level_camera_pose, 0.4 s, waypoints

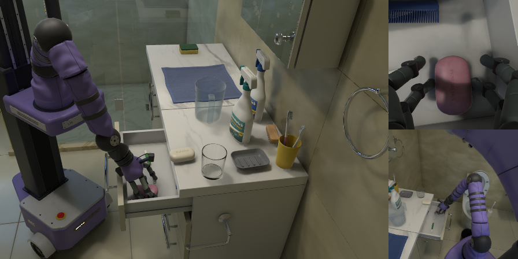R -98 904 862, 50 87 4, 8 0 -100, 74, tips 18 -45 147, 18 45 147, -18 33 146, -18 -34 146. Camera 937, 4 60 80, 100 -6 0
R475726466550587504508500400074t500500500i500500500m500500500r500500500

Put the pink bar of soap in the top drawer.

R476724466550587504508500400069t500502500i500498500m500501501r500500501
